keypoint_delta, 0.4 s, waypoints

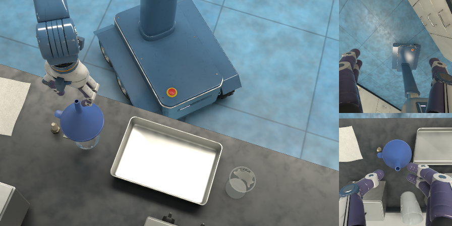R -165 994 489, 0 100 0, 97 0 -26, 44, tips 0 -31 145, 12 30 146, -12 30 146. L 556 904 806, 0 100 0, -89 0 -46, 126, tips 0 75 145, 12 -74 147, -12 -74 147. Camera 1295, 6 91 41, 100 -6 0

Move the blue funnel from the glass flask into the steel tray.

R503544498512499497487499504t500508500i500493500m500493500 L500500500500500500500500500
